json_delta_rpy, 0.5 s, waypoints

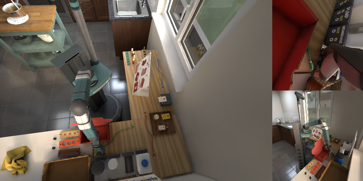R 457 -375 799, -22 -54 -81, 91 18 -37, 9, tips 17 30 107, 17 65 108, 6 43 74. Base. Camera 661 -209 2037, -23 38 -89, 78 62 6

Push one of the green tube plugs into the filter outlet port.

{"arm": {"position": {"x": -2.6, "y": 4.4, "z": -25.7}, "rotation": {"roll": 10.7, "pitch": -18.1, "yaw": -28.9}, "thumb": {"thumb_x": 0.0, "thumb_y": 0.0, "thumb_z": -0.2}, "index": {"index_x": -0.2, "index_y": -0.7, "index_z": -0.1}, "middle": {"middle_x": -0.1, "middle_y": 0.3, "middle_z": -0.1}}}
